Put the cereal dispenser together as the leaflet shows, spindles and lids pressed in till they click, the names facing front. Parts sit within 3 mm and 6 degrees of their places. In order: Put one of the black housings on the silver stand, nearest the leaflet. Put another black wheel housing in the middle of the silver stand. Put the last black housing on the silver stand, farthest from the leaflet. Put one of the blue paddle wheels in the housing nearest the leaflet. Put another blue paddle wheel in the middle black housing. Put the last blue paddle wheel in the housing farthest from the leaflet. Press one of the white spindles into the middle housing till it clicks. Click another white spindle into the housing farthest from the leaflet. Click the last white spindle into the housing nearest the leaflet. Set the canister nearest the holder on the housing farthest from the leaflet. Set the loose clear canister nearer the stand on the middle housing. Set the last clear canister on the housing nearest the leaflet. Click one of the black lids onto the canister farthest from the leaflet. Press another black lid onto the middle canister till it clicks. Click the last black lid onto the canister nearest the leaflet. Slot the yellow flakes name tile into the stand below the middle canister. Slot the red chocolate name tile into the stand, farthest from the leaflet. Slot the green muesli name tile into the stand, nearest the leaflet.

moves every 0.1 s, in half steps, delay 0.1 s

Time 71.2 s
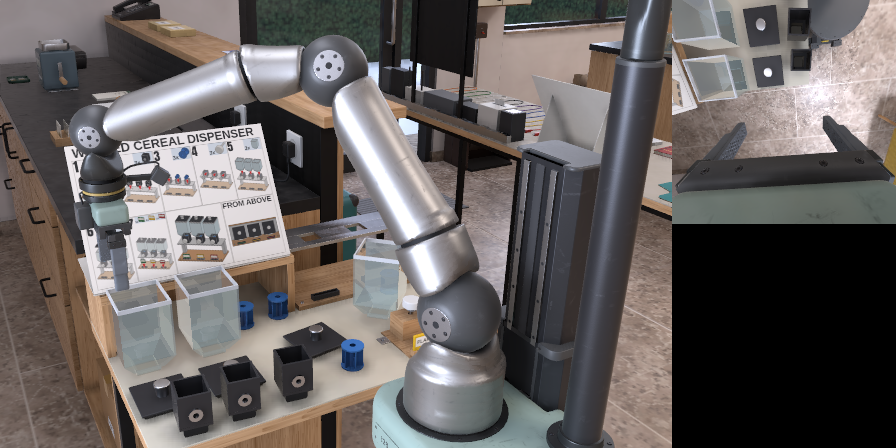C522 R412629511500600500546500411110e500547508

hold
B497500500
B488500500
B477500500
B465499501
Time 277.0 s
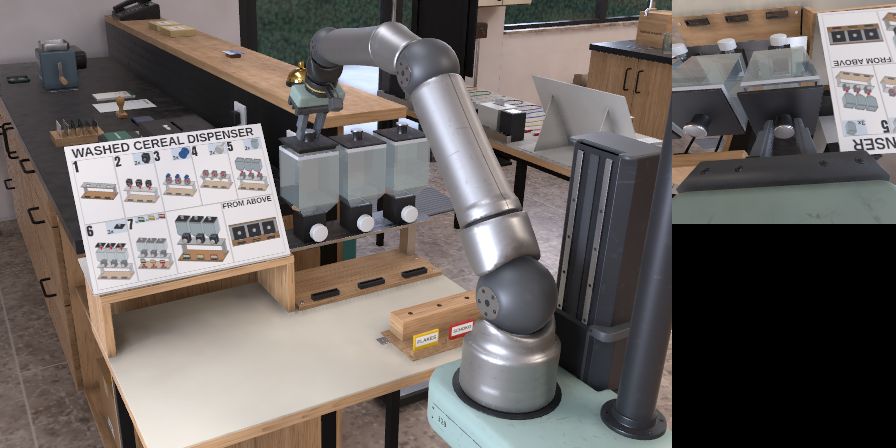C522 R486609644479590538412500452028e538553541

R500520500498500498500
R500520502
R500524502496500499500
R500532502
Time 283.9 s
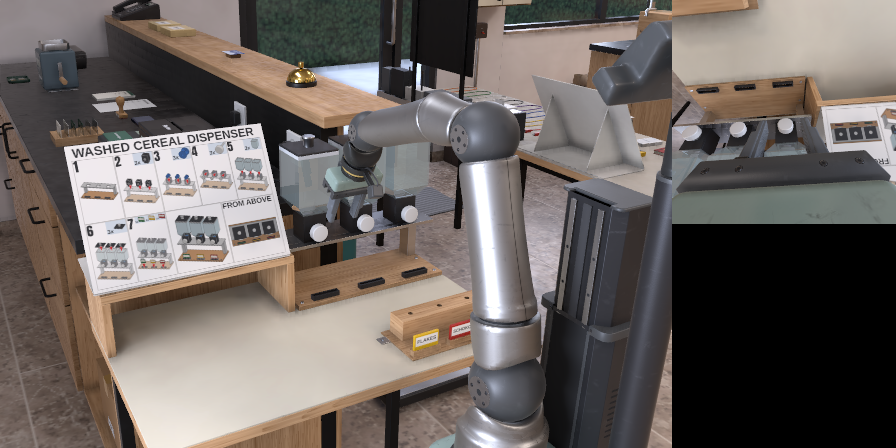C522 R505644609479590538413500452046e556571508

R500540500e500542500
R500540500e500540500
R500540500e500540500
R500540500e500540500
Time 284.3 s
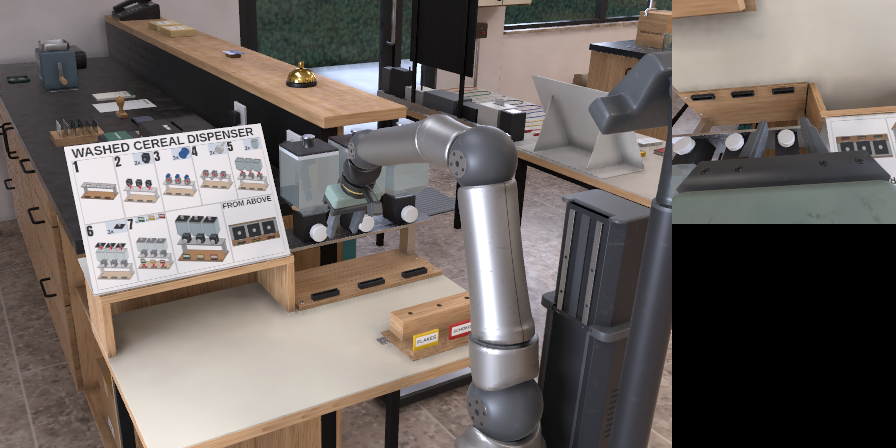C522 R504653609479590538413500452046e556580508

R500540500e500540500
R500536500e500540498
R500528500e500540498
R500516500e500526498
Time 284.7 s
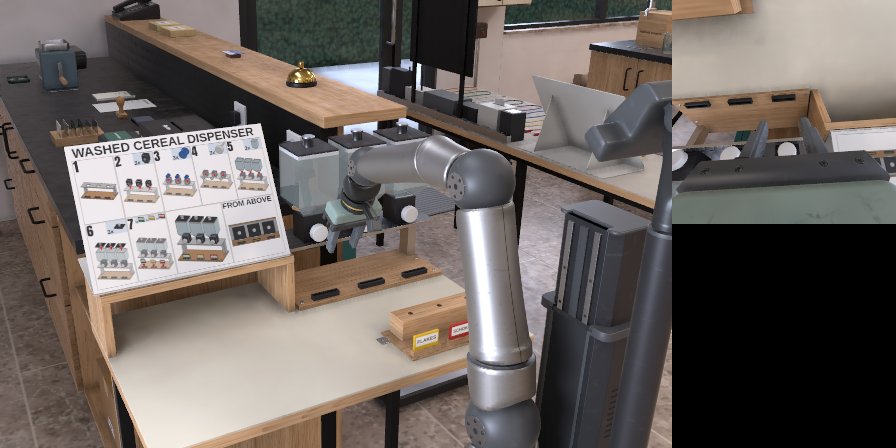C522 R504662609479590538413500452046e556589508

R502506500e500510498
hold
hold
R498502500
hold
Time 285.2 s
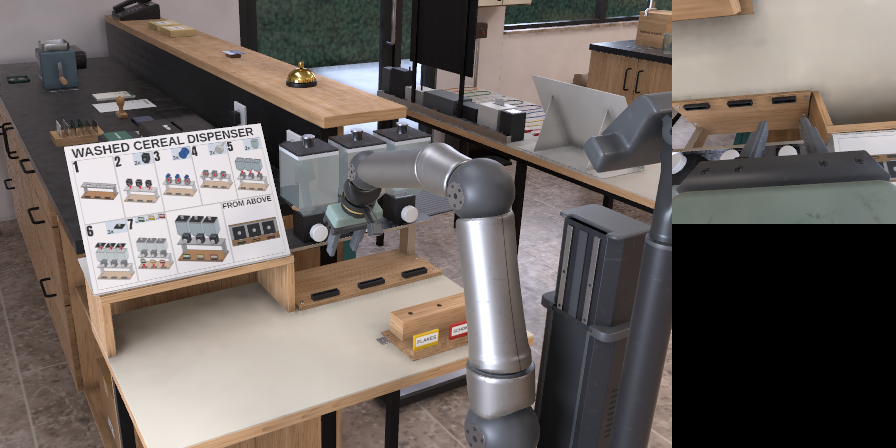C522 R505663609479590538412500452046e556592507

R500502498500500500528
R510506492
R520510482498500500500
R537520467
R553530452496502497500
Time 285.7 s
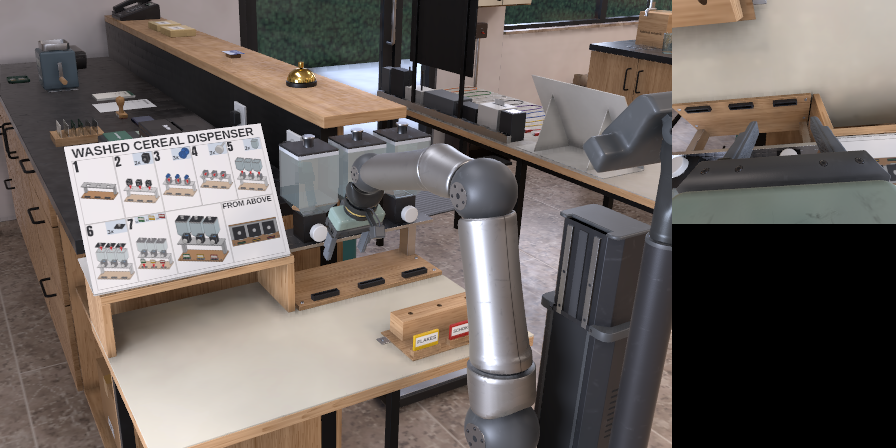C522 R507664607479590537412500452074e557592505

R567534440496502497500
R573538435495500497500
R575540432495500497500
R576542430495500497500
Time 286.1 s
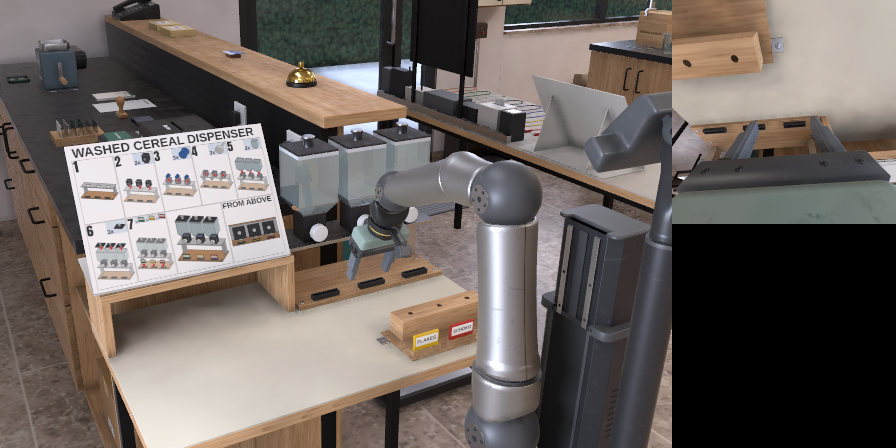C522 R520671595481592535412500452074e564590494

R578542430496500497500
R577542432495500497500
R570538437495500497500
R560532445495500497500e516504454
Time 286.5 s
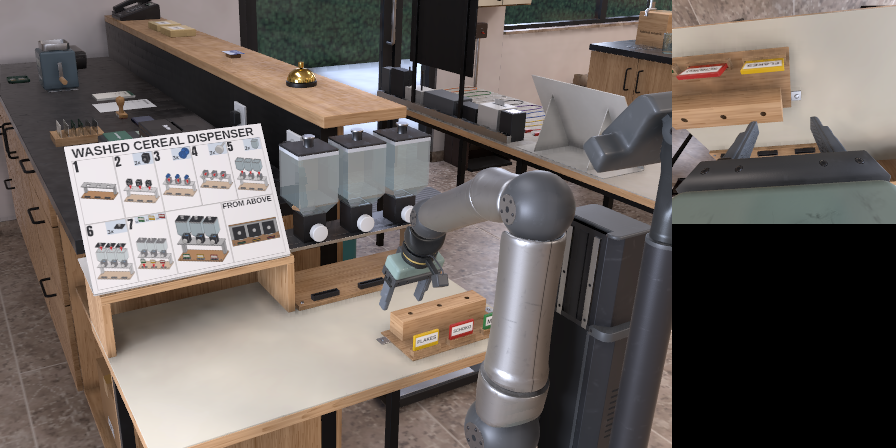C522 R537681579482593532412500452074e571589481

R545524458
R530516473
R515508487
hold
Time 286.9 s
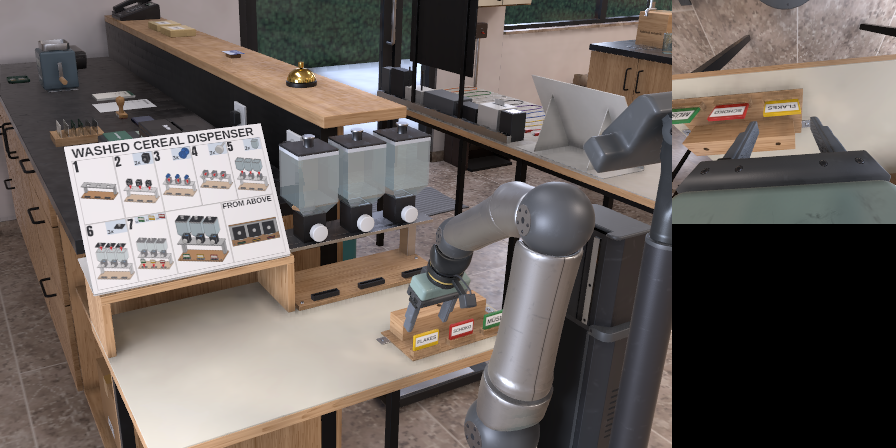C522 R547686570483594530412500452074e574590473

hold
hold
hold
R500510502
R499522504
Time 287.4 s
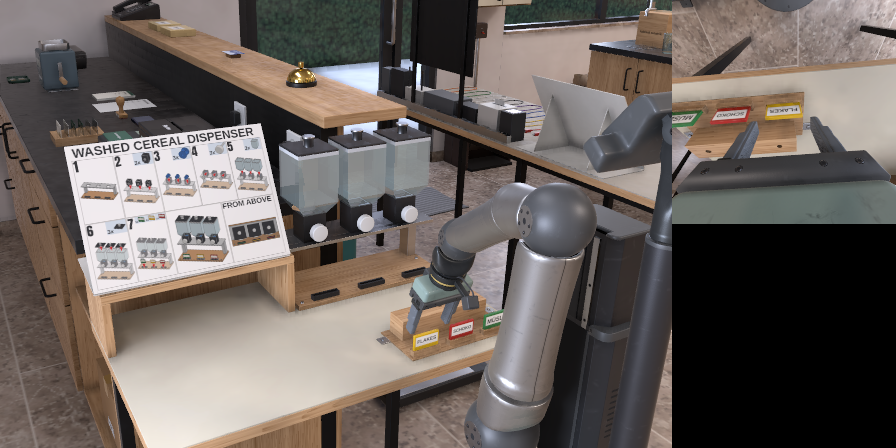C522 R548686569484594530412500452074e575590473

R497532504
R497534504
R499528504
R500518502498502500500
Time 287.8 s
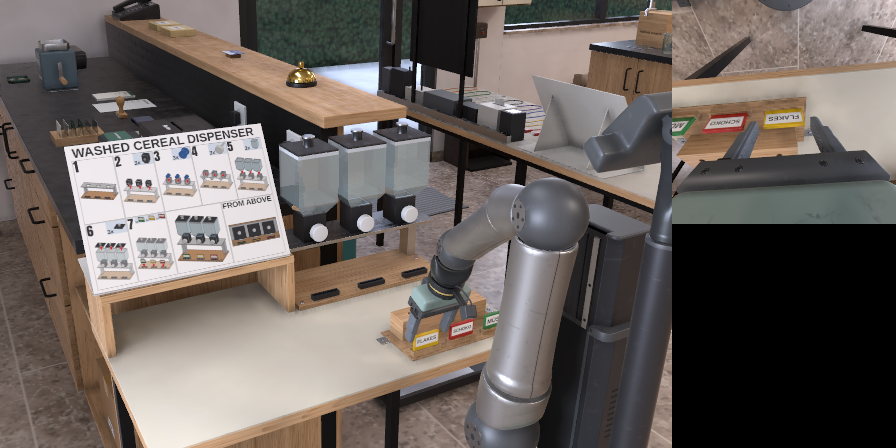C522 R548692570484594530412500452074e573590477

hold
R500502500500500500500
hold
R500500500500500500460
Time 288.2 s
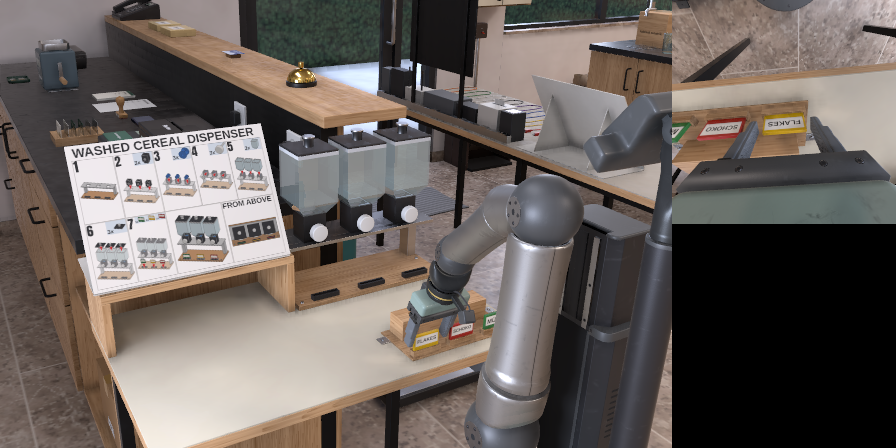C522 R547695570484594529412500453074e572589479

R500500500500500500460
R500500500500500500460
R500500500500500500490
R500500500500500500490
R500500500500500500490
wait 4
R500492500
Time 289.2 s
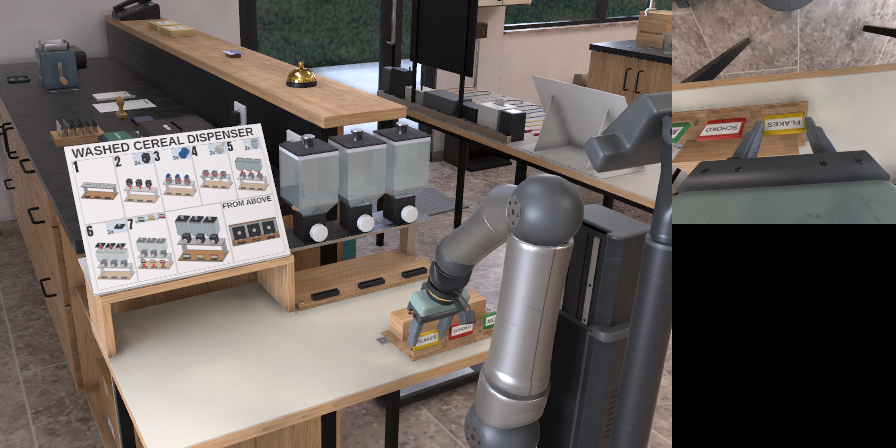C522 R547695570484594529412500453059e572589479

R500480500
R500466502
R500454508502500500500
R499444524504500499500
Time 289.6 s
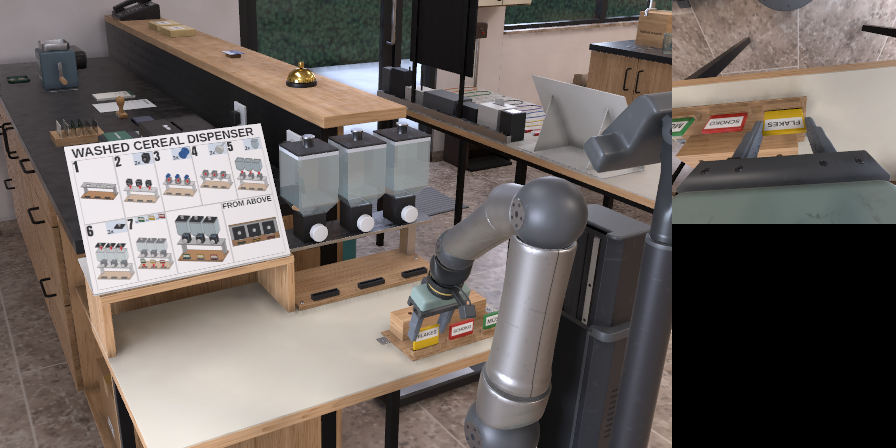C522 R547691571484594529412500453059e573590477

R495438542506500499500
R489442563508500500500
R484452578510500500500
R476472587508500502500
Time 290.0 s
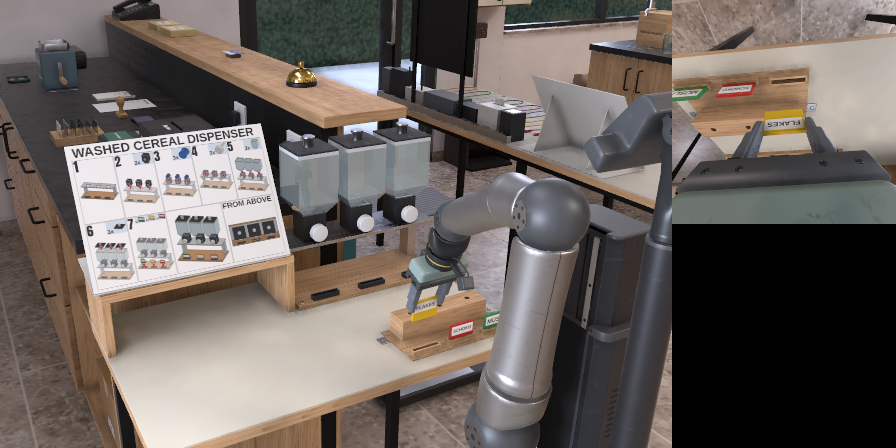C522 R546678579484593534412502453059e573590478

R471492592508500502500
R464512597
R460522596506500499500
R457526597506500499500
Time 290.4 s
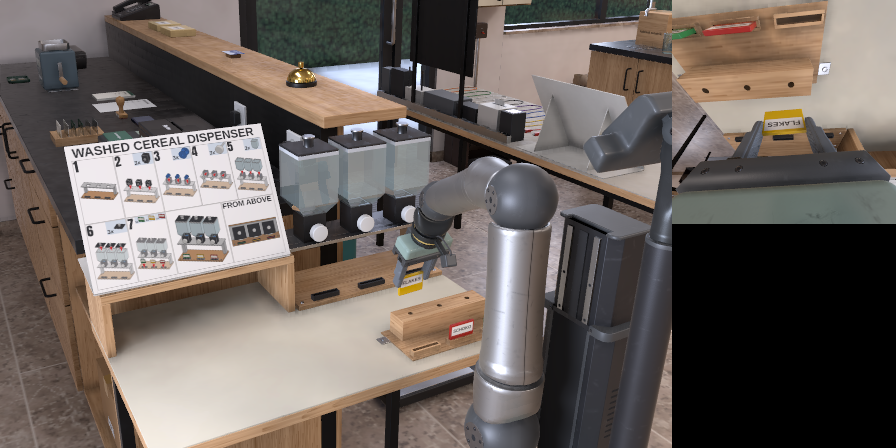C522 R540675599484591538412504453059e566589494

R457526597506500501500
R459528600506500501500e465528591
R460526596506500501500e470532588
R463524588506500501500e472534578
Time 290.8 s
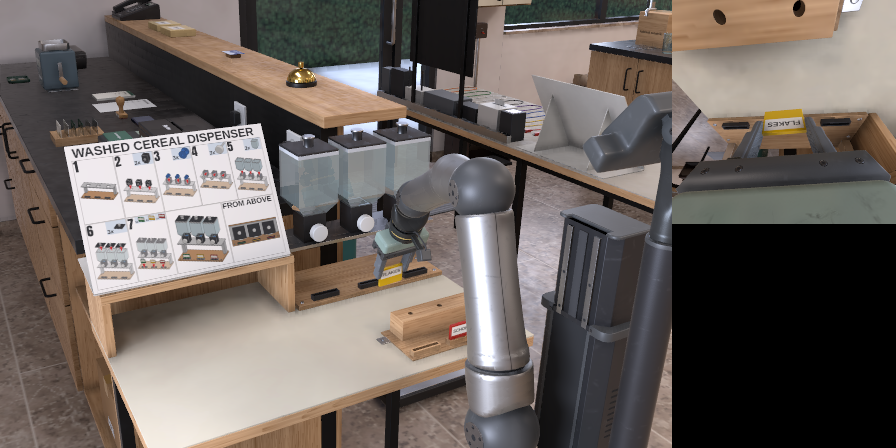C522 R531681621484590541412506453059e557594515

R466522577
R476516558504500501500
R484510538
R492502517
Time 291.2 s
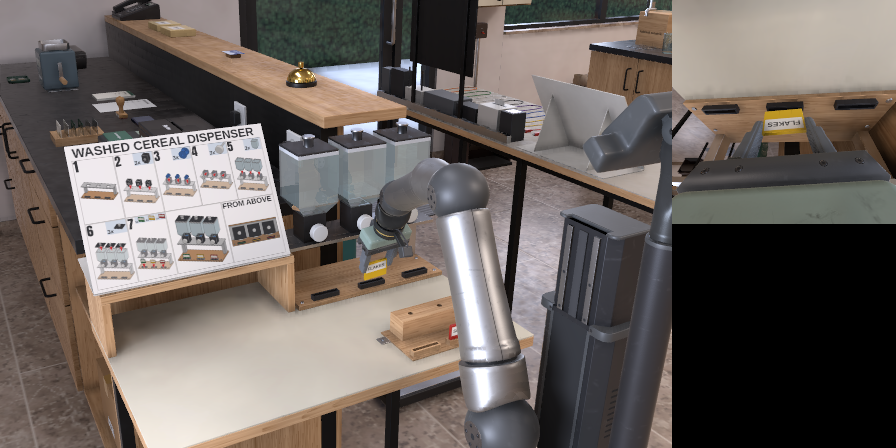C522 R524686638484589543412507453059e551602530

hold
hold
hold
hold
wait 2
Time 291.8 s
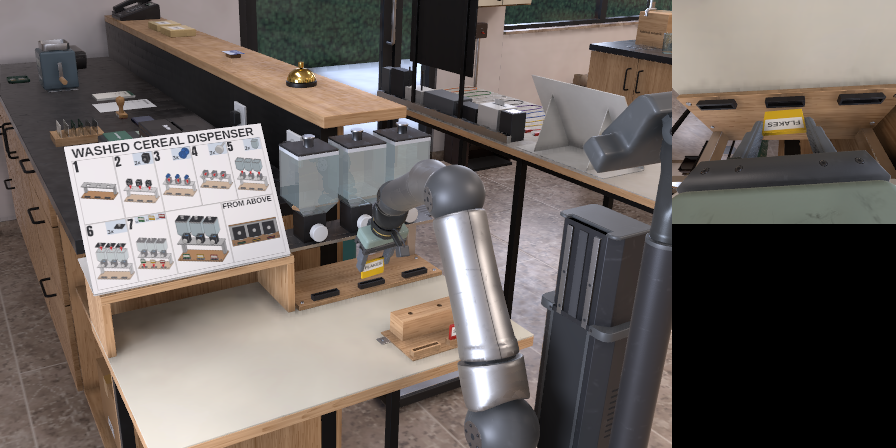C522 R523686640484588544412507453059e550603531

R500510500502502500500
R500516498
R498516498
R498512500
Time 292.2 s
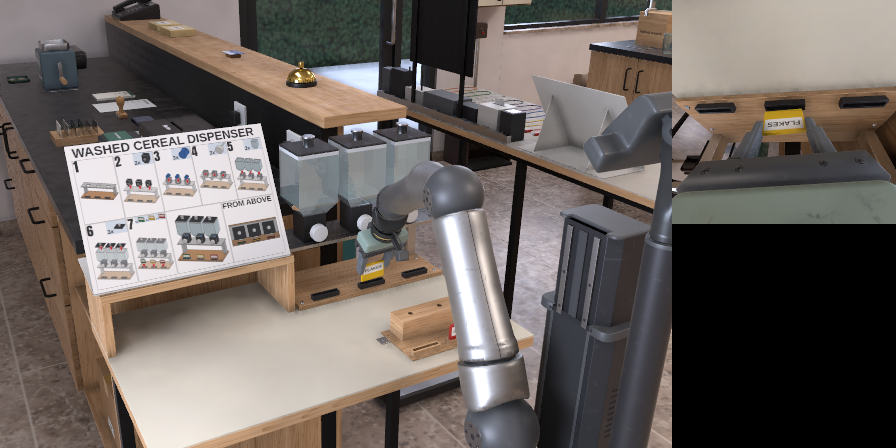C522 R523688640484588545412507454059e550603531

R498508498
R499504494498500500500
R498506498492500500500
R499512504482498500500
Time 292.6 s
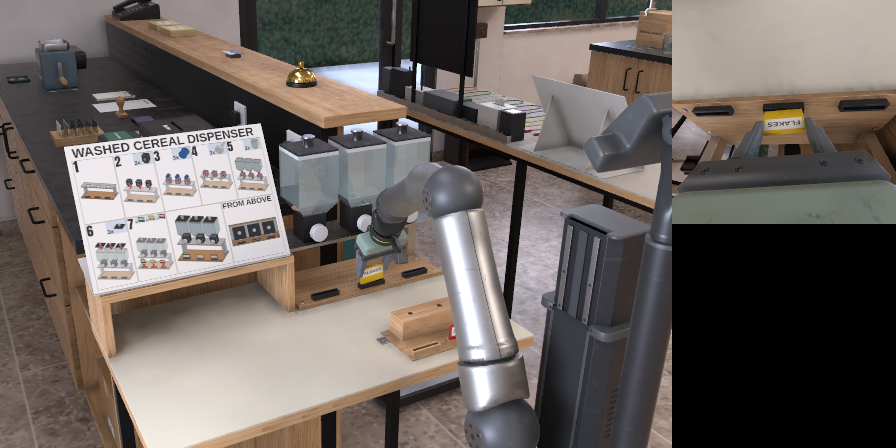C522 R523690640484588544411507454059e550603532

R501518506478498499500
R501518504480500500500
R502508502
R502504502496500499500
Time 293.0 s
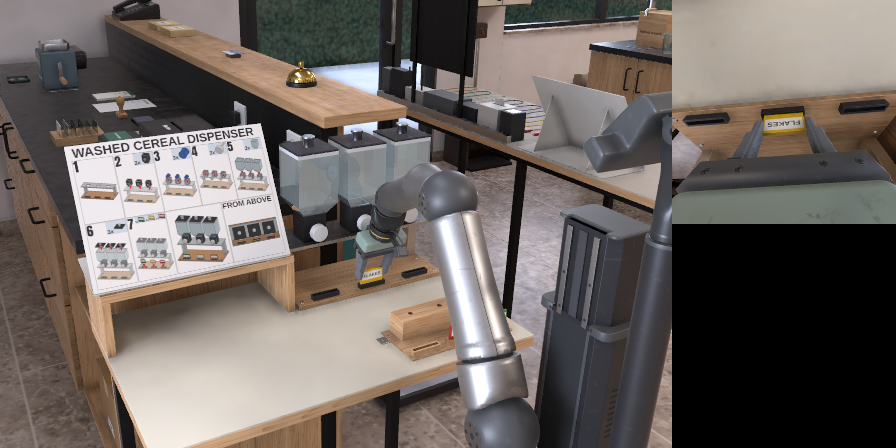C522 R523693641483594531412500453059e549607538

hold
hold
R500500500500500500513
hold
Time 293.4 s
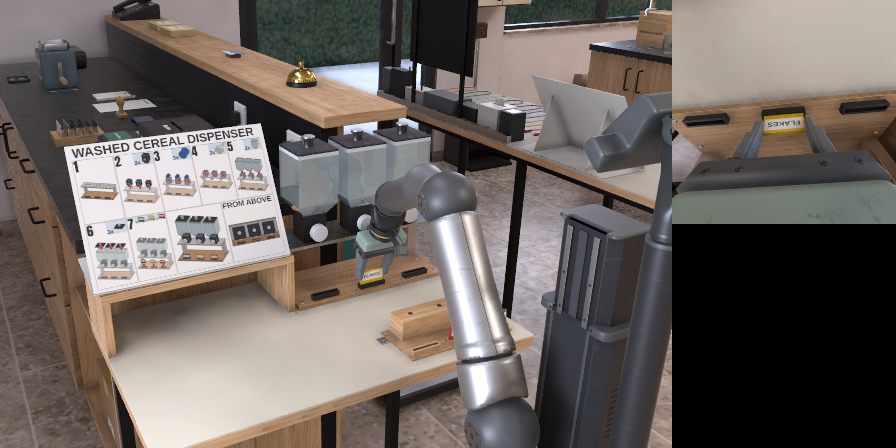C522 R523693641484594530412500453059e549608539

hold
R500500500
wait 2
R500490498
R503480495
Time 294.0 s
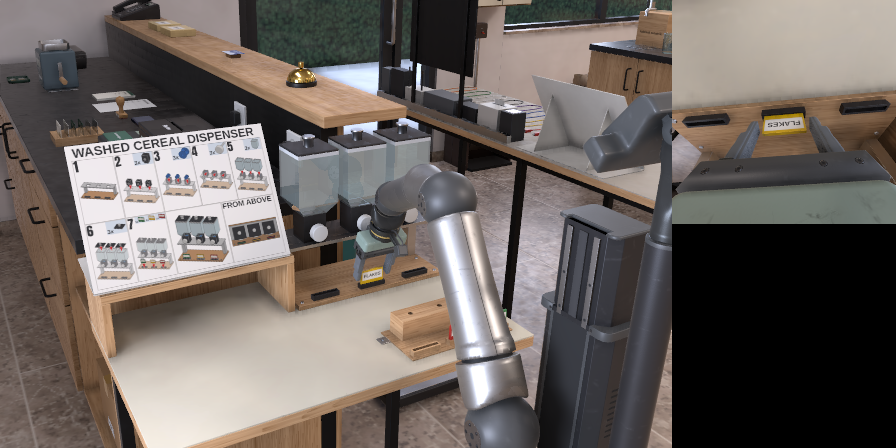C522 R523693641484594530412500453072e549608539

R511470484
R523468470502500500500
R536472452
R548482436502500500500
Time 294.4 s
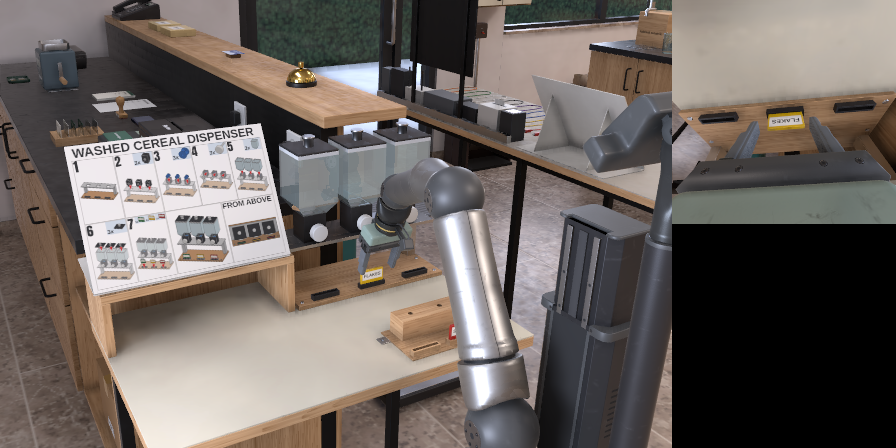C522 R527686636483594531412500453072e551604534

R557492424502500500500
R564498417502500502503
R567502414502500502500
R565502413502500500500
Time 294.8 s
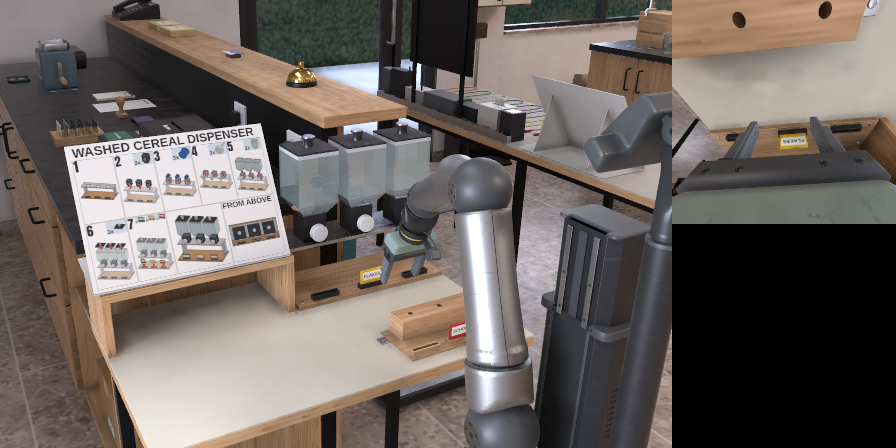C522 R539685619482593533412500453075e558596519

R565504413502500500500
R567504414502500502500
R567502414502500502500
R564502415502500500500
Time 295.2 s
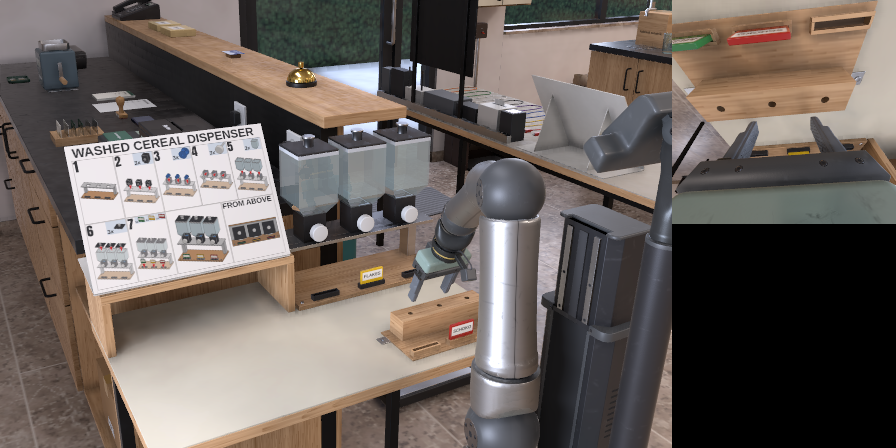C522 R554686599481592535412500453075e565590501

R561502423502500500500
R553502433502498500500
R537502450
R523502468500500500500
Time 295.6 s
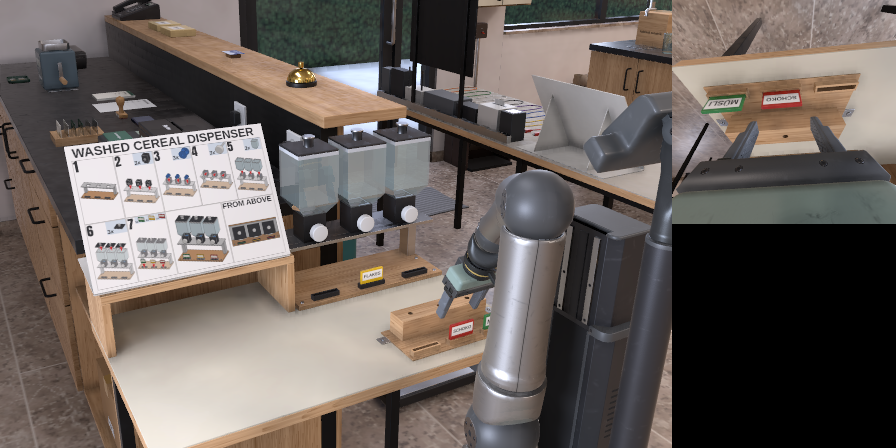C522 R566686583480591537412500452075e571589484

R513502484
hold
hold
hold
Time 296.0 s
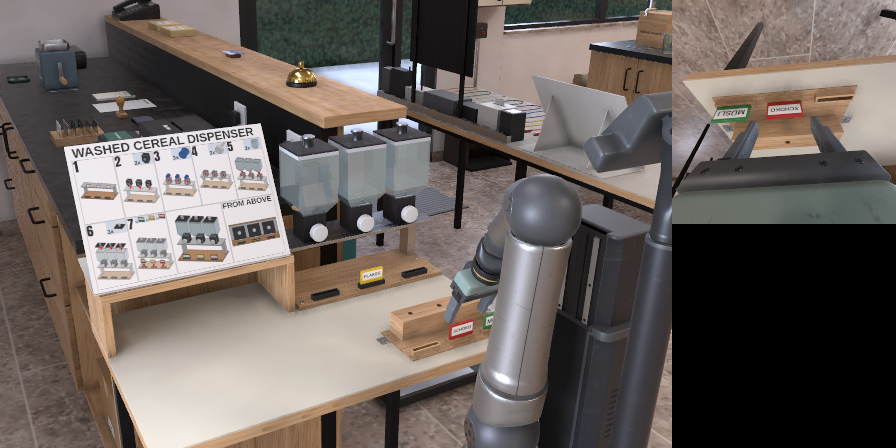C522 R568686580480591537412500452075e572589479

hold
R498510502
R497520504
R495530503
R497534504
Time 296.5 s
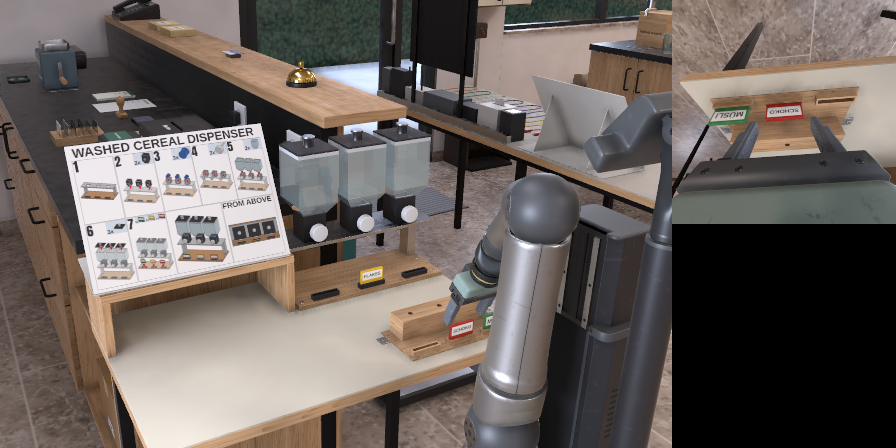C522 R568688581480591537412500452075e572589481

R498528502
R498518502
hold
hold
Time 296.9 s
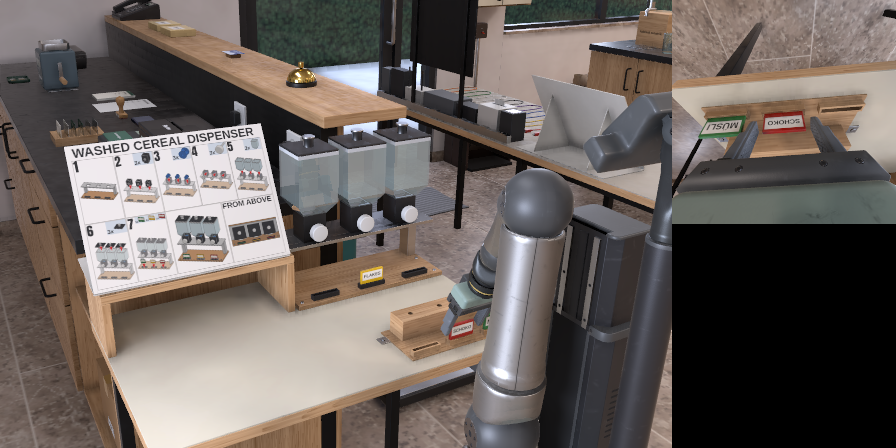C522 R567694581480591537412500452075e571589486

hold
R500500500500500500460
R500500500500500500460
R500500500500500500460
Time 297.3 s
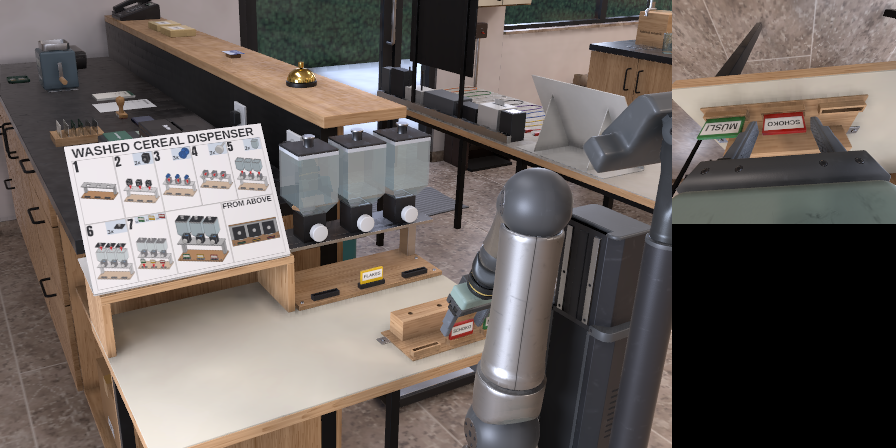C522 R567695581480591537412500452070e571589486

R500500500500500500490
R500500500500500500490
R500500500500500500490
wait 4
R500492500
R502482500
R502468502
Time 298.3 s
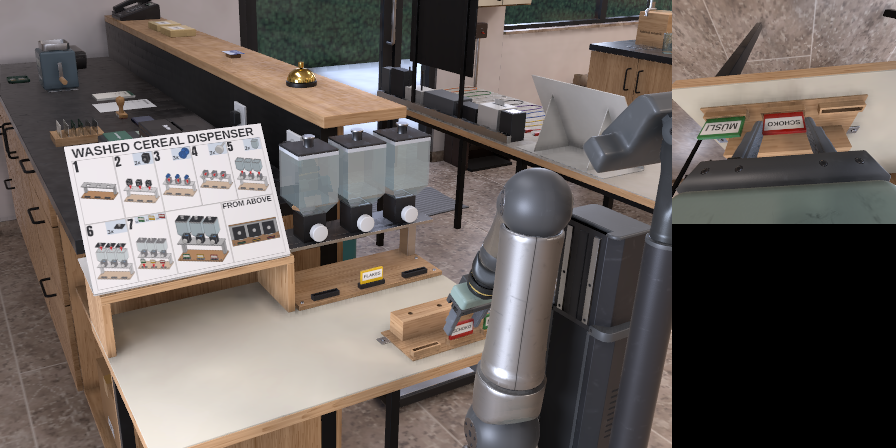C522 R567694581480591537412500452059e571589485

R500456508e496500481
R501448523502500500500
R501448543504500501500
R496460567506500501500
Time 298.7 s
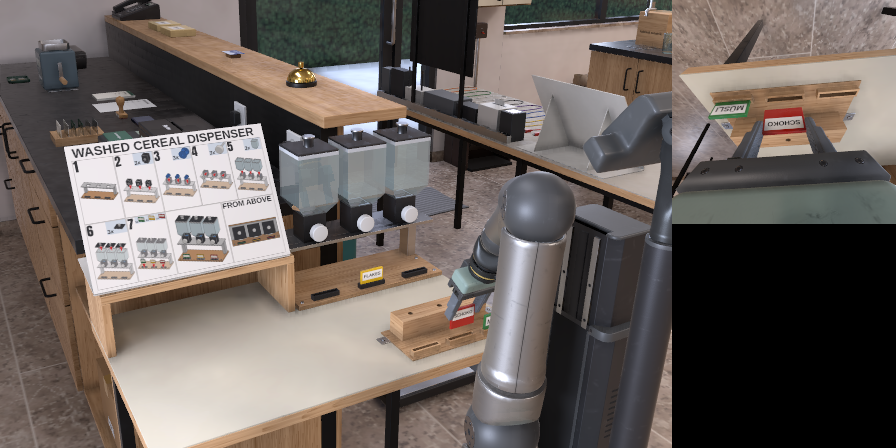C522 R567685583480590538412500452059e571589482

R491474586508500500500
R482488598508500500500
R477498603508502502500
R476502607508502502500
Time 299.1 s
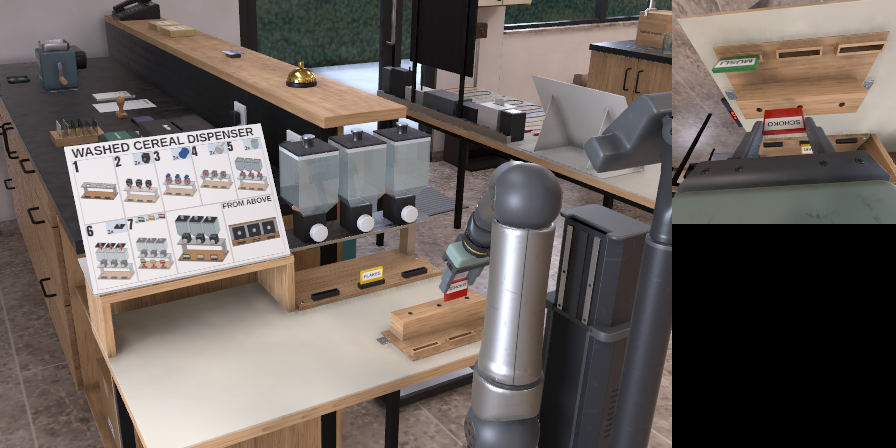C522 R566678601480589542412502452059e568590495

R476502607508500500500
R474506605508500500500
R473510603508500502500
R469516602508500502500e487532585
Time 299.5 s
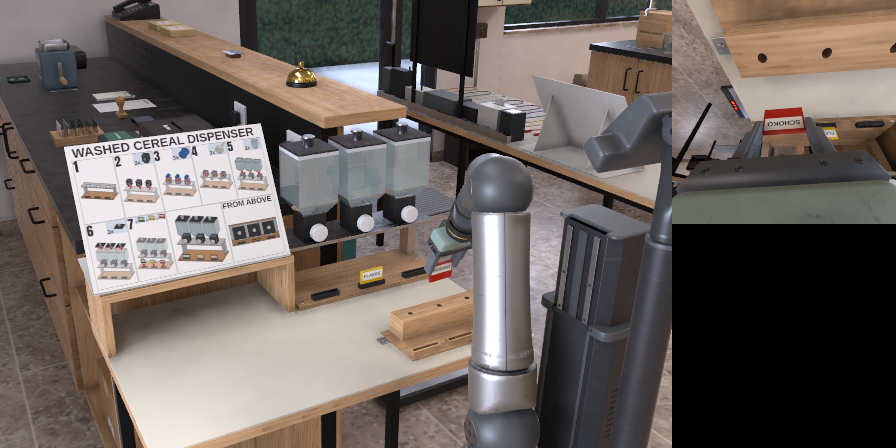C522 R560679624480587546412505453059e564594514

R469520600506500499500e487536583
R471522592506500499500
R472522578
R480516557504502501500
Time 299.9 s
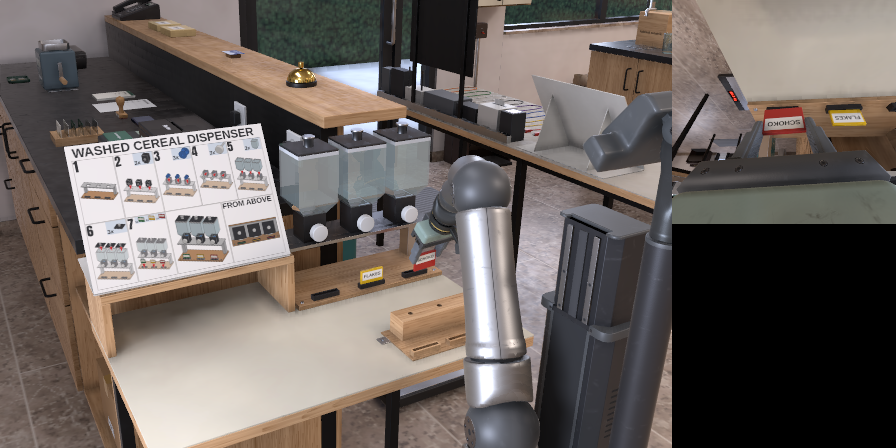C522 R554683646480585549412507453059e560602533

R486510538
R494504517502500500500
hold
hold
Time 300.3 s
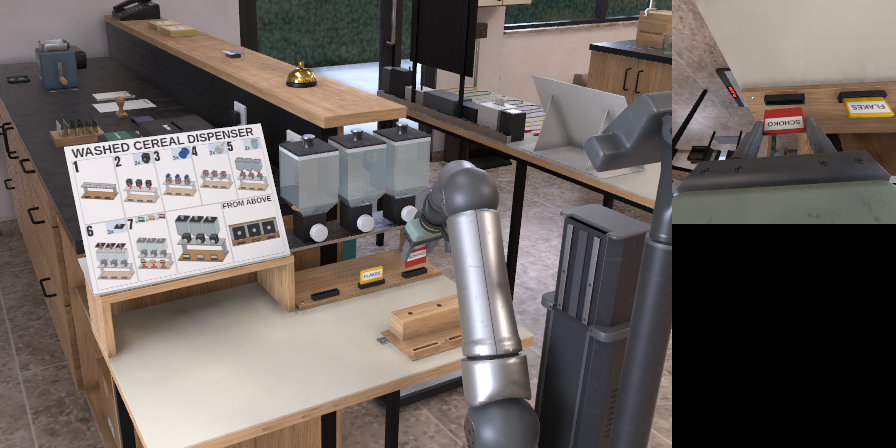C522 R551686655480584551412507453059e559606540

hold
R500500500
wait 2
R498510502
R498518502498500500500
R498518502
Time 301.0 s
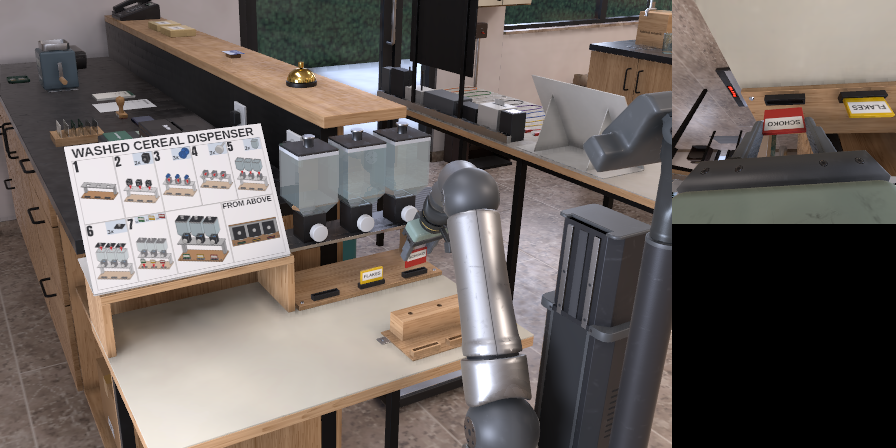C522 R551687655480584551412507453059e559607540

R498512500
R499508496
R499506494
R498510498490498498500
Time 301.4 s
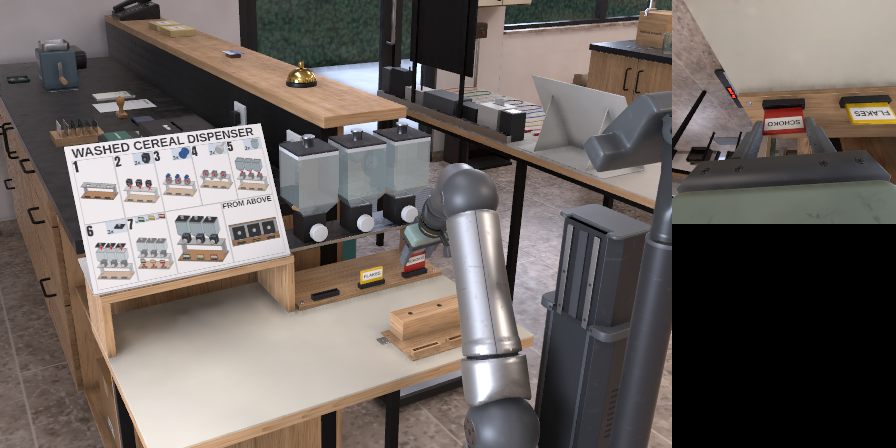C522 R550689655480584551412507454059e558607541

R497516504482498498500
R498518508480498500500
R499514506482500498500
R499510504488500500500
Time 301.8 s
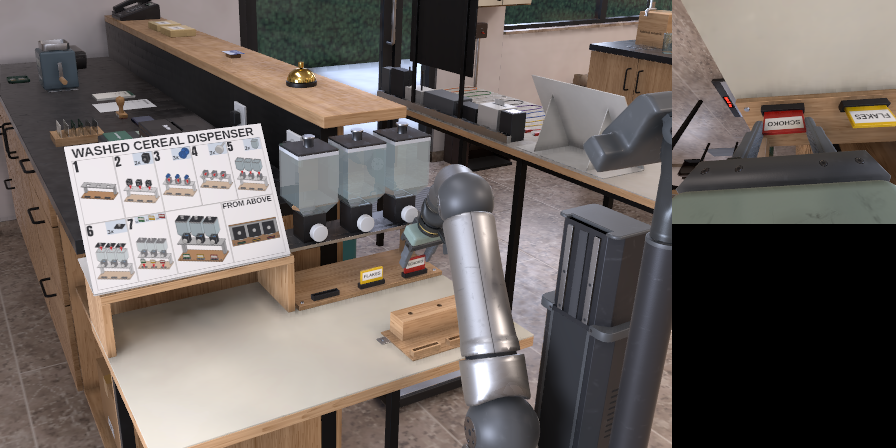C522 R550692656480589541412502452059e557611546

hold
R500504500500500500500
hold
R500504502500500500513
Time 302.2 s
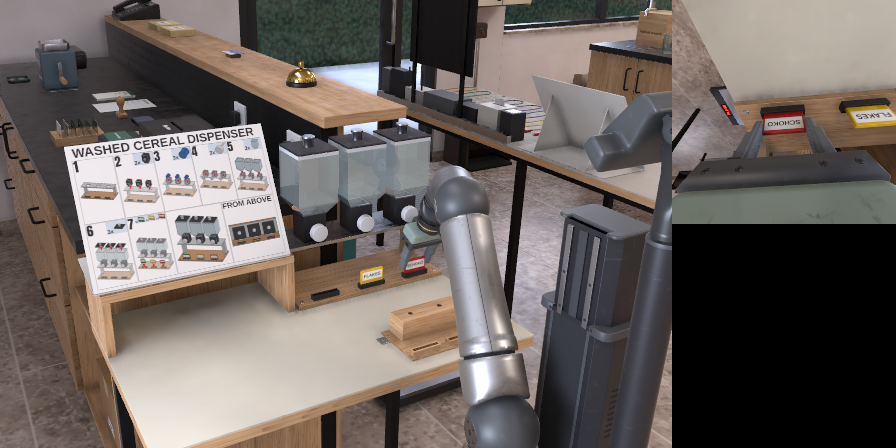C522 R550693656480591536412500452059e557613548

hold
hold
hold
hold
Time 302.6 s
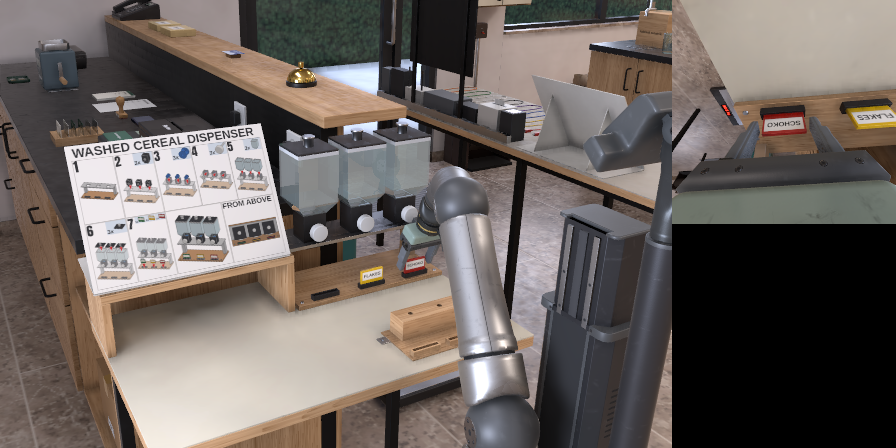C522 R550693656480591536412500452072e556613548

hold
R503490496
R506480493
R510470482
R517466469
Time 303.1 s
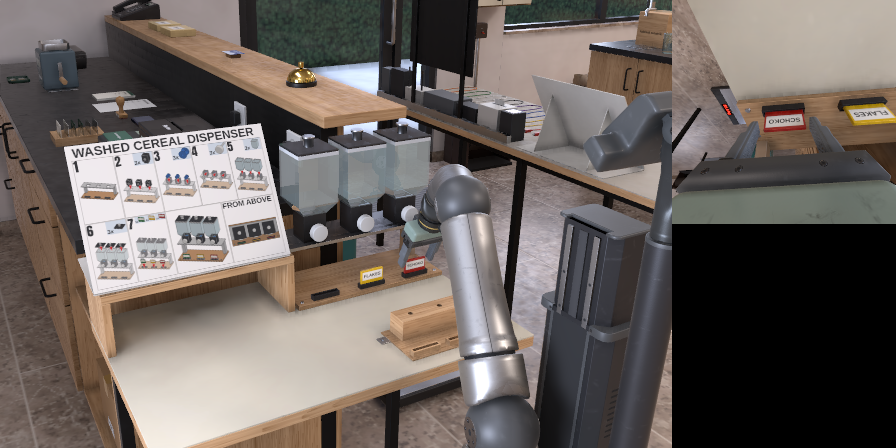C522 R551690655480591536412500452072e557612547

R529470451
R540480433
R549490418
R550498416
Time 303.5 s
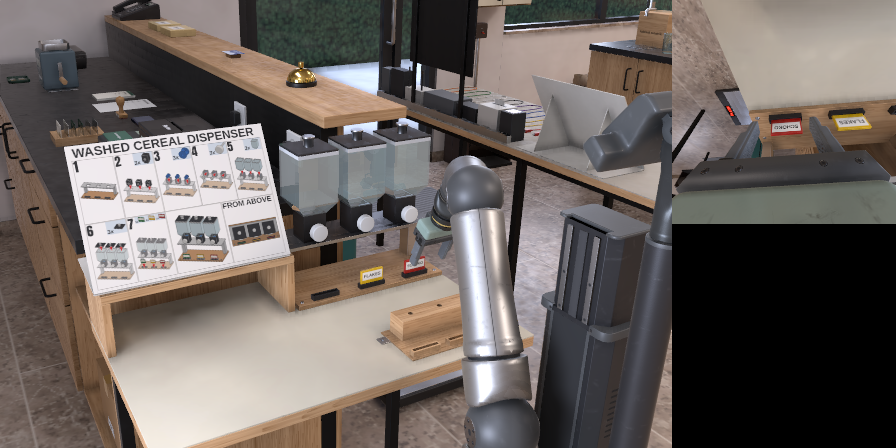C522 R558685643480591537412500452072e560604537

R531502447e504480460
R512502482e482498490
Re471504504
Re468506506
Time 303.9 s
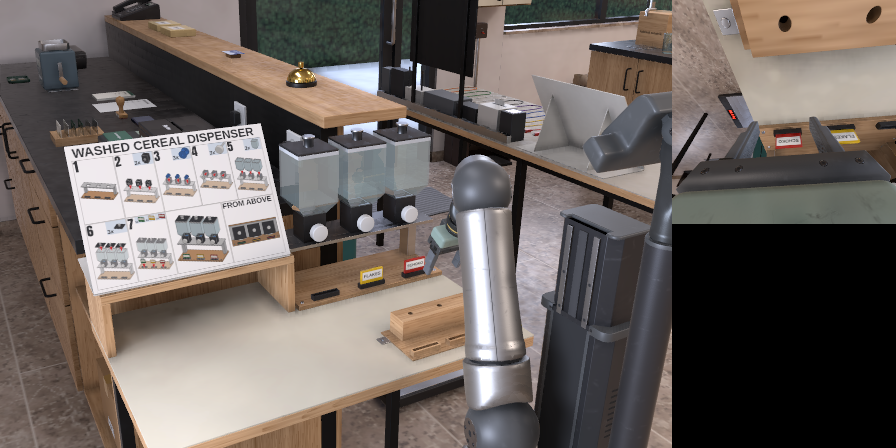C522 R563685633480591537412500452072e561599528

Re466508507
Re464508507
Re464510507
R507500485500500500503e475502495
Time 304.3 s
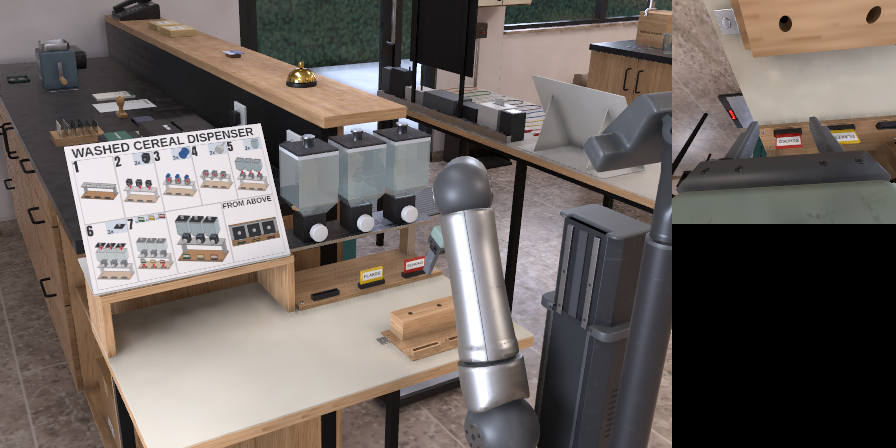C522 R563685633480591536412500452072e553601529

R529502449e503482464
R549500418e529466439
R556502405
R556504405500500500500
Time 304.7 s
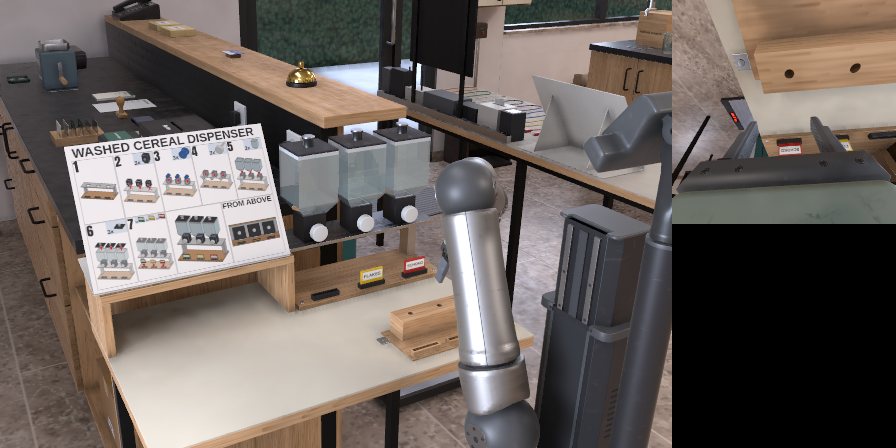C522 R571685621480591537412500452075e553598523

R556504407
R553502411
R548502418
R541502431
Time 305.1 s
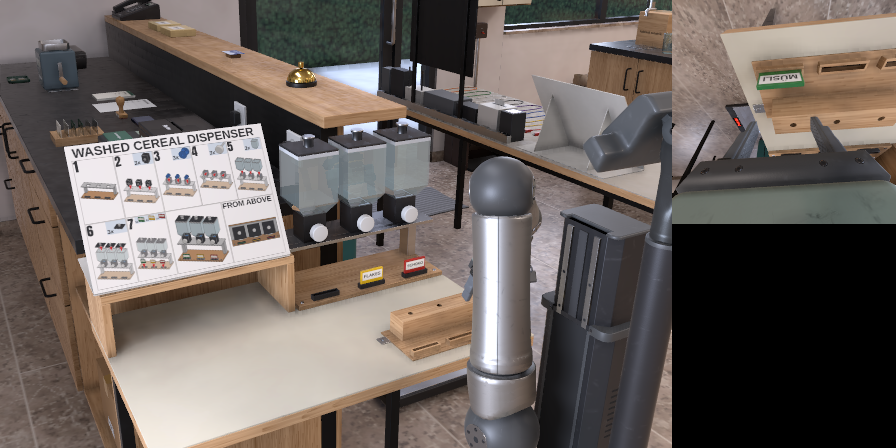C522 R582686600480591537412500452075e564591506

R528502453
R516502473
R507500487
R503500496
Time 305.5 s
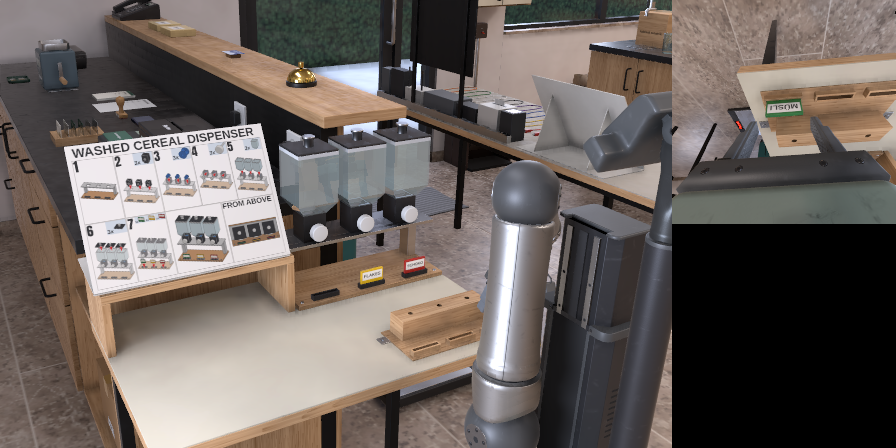C522 R588686591480591537412500452075e570590496

hold
hold
hold
hold
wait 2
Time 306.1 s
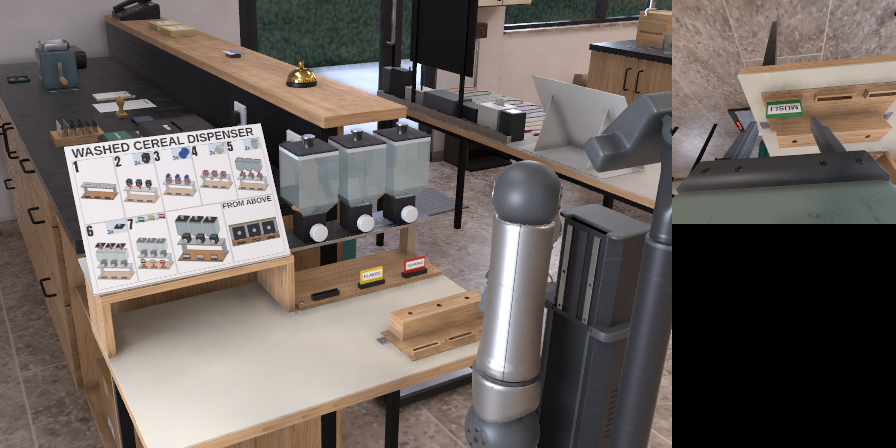C522 R588686591480591537412500452075e570590495

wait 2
R500510500
R498522502
R497532504
R497534504502502502500
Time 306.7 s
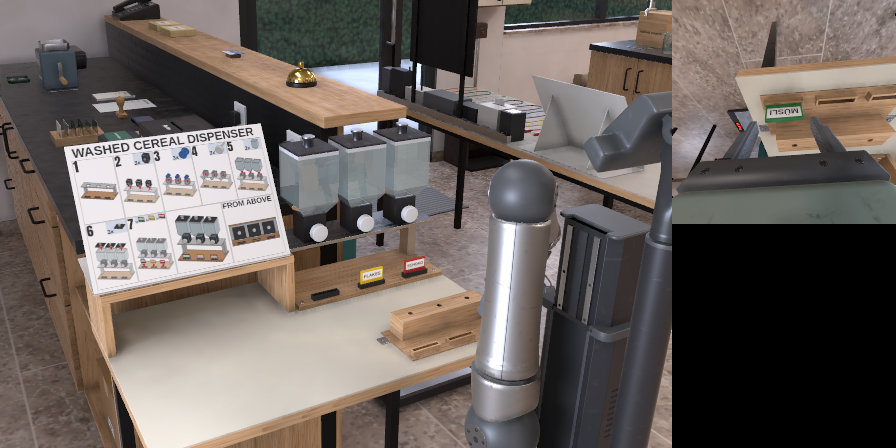C522 R587689591480591537412500452075e569590497

R497528504
R500518502
hold
hold
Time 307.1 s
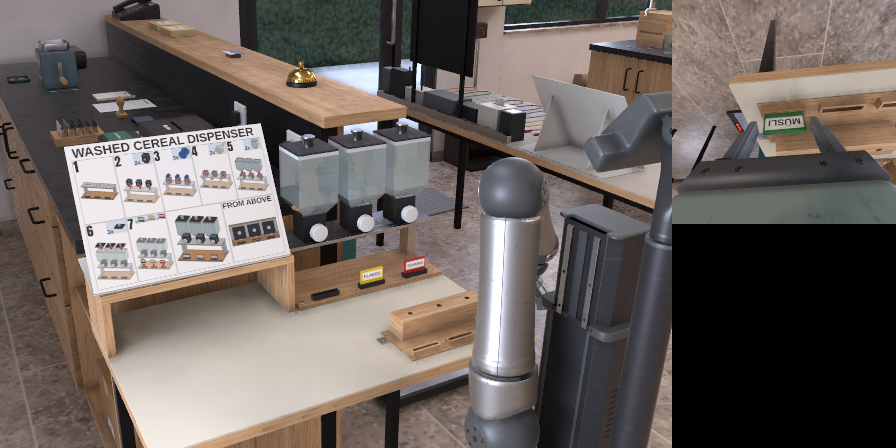C522 R587695592480590537412500453075e566591502

hold
R498500500500500500460
R498500500500500500460
R500500500500500500460
